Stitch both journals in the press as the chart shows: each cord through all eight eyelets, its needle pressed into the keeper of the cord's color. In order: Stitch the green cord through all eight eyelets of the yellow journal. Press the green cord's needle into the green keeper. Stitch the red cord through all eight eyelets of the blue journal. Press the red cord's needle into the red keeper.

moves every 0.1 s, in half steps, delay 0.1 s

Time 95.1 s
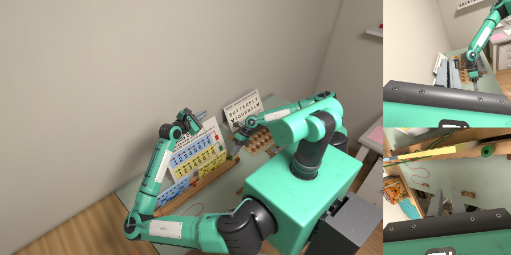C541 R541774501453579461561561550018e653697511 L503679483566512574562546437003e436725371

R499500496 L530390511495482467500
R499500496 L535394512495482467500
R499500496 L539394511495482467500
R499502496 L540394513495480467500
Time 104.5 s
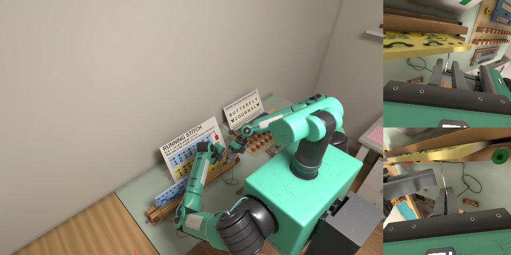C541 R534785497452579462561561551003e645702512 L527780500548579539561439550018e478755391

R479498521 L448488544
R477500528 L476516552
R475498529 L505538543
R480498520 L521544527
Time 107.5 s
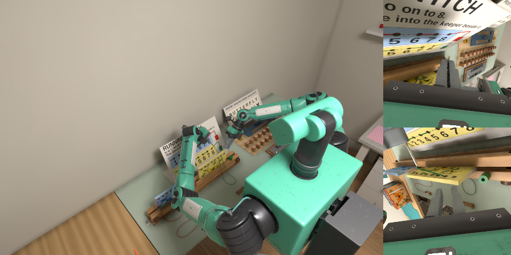C541 R532773515452579461561561550018e643699513 L506766526543574551568436536003e475740406

R487498525 L458402470529506512500
R487502525 L458400467529506512500
R485502526 L461400467529506512500
R485500526 L463398466529506512500e455486470
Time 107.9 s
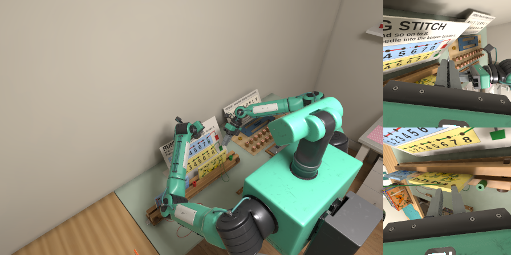C541 R529772521452579461561561550018e639699514 L497744521539565566575437518003e465740397

R485500526 L466398466529506512500
R484502527 L468392469530508511500
R484502527 L476392473532508512500
R485502529 L483388475533506514500
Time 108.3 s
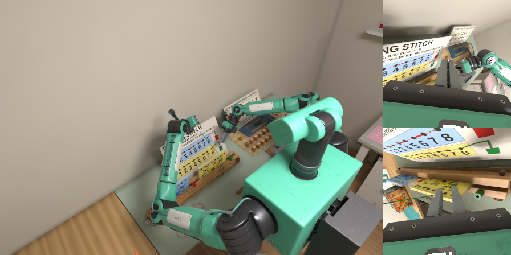C541 R526773527452579461561561550018e634700515 L489721514537552577581442500003e456737391

R487502522 L495386478532506512500
R492502509 L501384483532506512500
R496500501 L514388488531506515500
R497500500 L523386490531506515500
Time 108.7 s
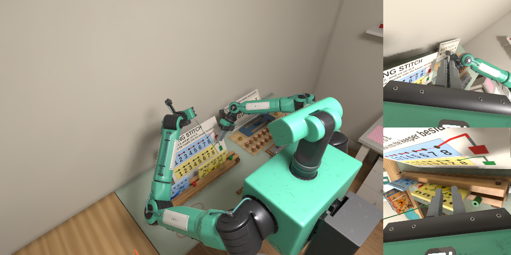C541 R523774532452579461561562550018e630702515 L487697510536536586586452483003e451732390

L534390497532508512500
R497500497 L541392502530508511500
R499502496 L545394503529506512500
R499502496 L548392504529504512500
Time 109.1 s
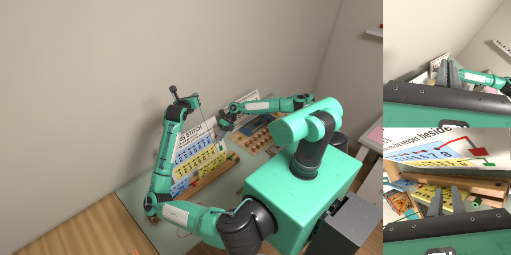C541 R523774533452579461561561550018e629702515 L494673510539519590589467469003e451726396

R499500496 L549398502528506511500
L548400504528506511500
R499500496 L541414502525504510500
R499500496 L528440499517502507500
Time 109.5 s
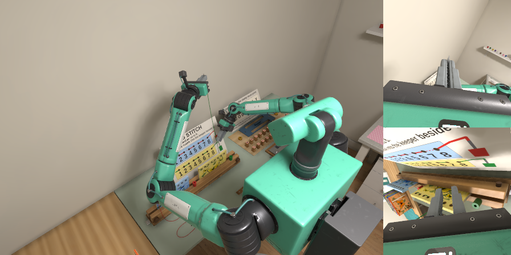C541 R522775532452579461561561550018e629702515 L505650512541503591590483460003e455717405

L516466497511502504500
L505484496
hold
hold
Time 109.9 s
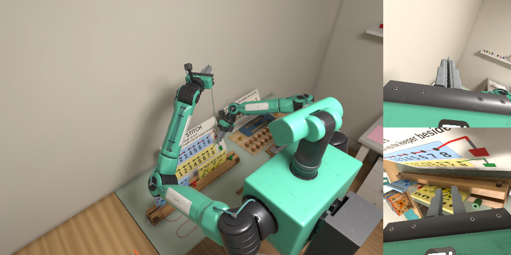C541 R522775532452579461561561550018e629703515 L509642512543496590590490457003e456713409

hold
hold
hold
L500500494
hold
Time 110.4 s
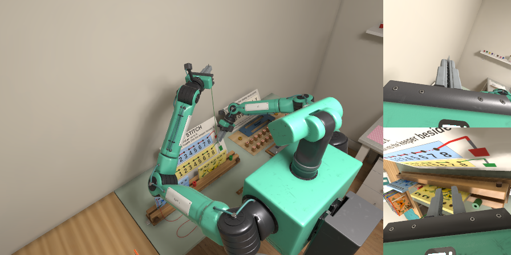C541 R522775532452579461561561550018e629703515 L509642512543496590590490457003e456713409

L500498494
hold
hold
hold
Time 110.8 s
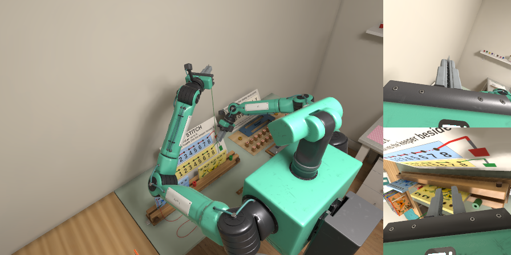C541 R522775532452579461561561550018e629703515 L509642512543496590590490457003e456713409

hold
hold
hold
L500514497502504506500
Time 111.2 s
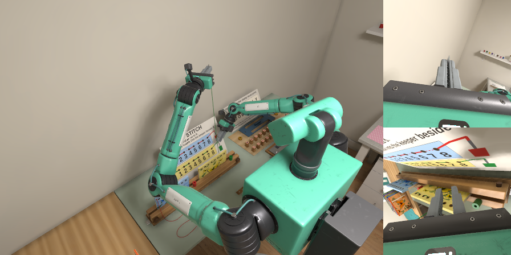C541 R522775532452579461561561550018e629703515 L509642512543496590590490457003e456713409

L503534500503508513500
L505556503505514522500
L508572503506518529500
L507578505506520532500
